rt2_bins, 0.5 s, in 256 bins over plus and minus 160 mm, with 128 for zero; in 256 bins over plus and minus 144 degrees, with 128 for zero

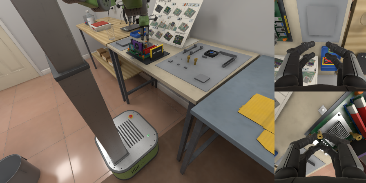R 438 186 870, -1 0 -100, -69 -72 0, 9, tips 18 -13 145, 18 12 146, -18 5 143, -18 -6 143. L 460 398 952, 0 0 -100, 4 100 0, 28, tips 18 22 146, 18 -22 147, -18 -23 147, -18 22 146. Base. Camera -132 -549 1193, 37 65 -66, 80 -59 -13

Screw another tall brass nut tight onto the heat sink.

0 141 130 128 128 128 76 254 128 128 128 128 128 128 128 128 128 128 128 128 128 128 128 128 128 128 199 128 128 128 128 128 128 128 128 128 128 128 128 128 128 128
